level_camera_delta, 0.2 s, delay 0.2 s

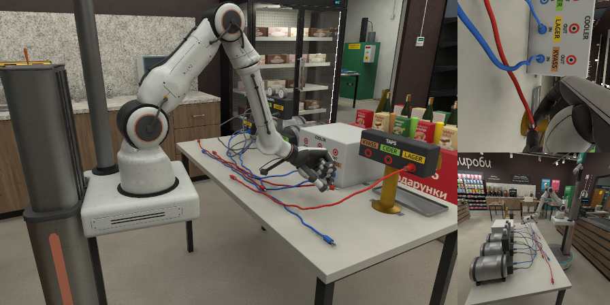R 368 481 1020, 64 63 -44, 57 -1 82, 2, tips 24 50 154, 26 82 157, 9 64 88, -14 60 80, -31 60 72. Base. Camera 1362, 0 32 95, 100 1 0

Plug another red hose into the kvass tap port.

R523455509501466500498t504528485i506473481m500500500r500500500l501500500 B500500500
